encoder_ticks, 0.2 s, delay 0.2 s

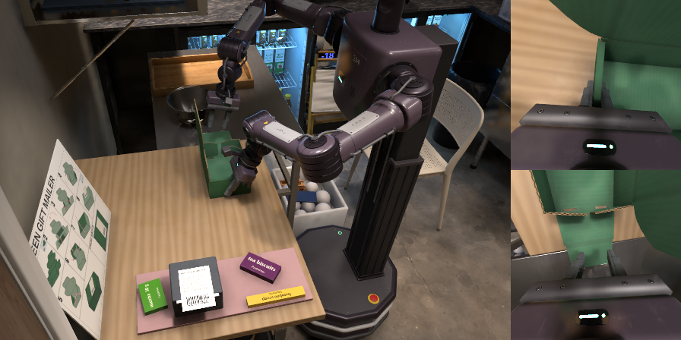R joints 102 52 -114 109 -66 -9 55, 498 -227 91, 24 0 -97, 97 1 24, 42. L joints 79 25 -103 100 -64 -42 160, 512 51 23, 50 0 -87, 0 -100 0, 9. Torso joints 775. Base. Camera 679 1021 955, -19 -73 -65, -97 23 3
3205,2636,750,3290,1299,1941,2679,42,2942,2331,879,3186,1322,1572,3863,9,775,0,0,2048

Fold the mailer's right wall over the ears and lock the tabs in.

3173,2781,717,3284,1395,1884,2510,42,2932,2330,863,3181,1356,1552,3848,8,774,0,0,2048
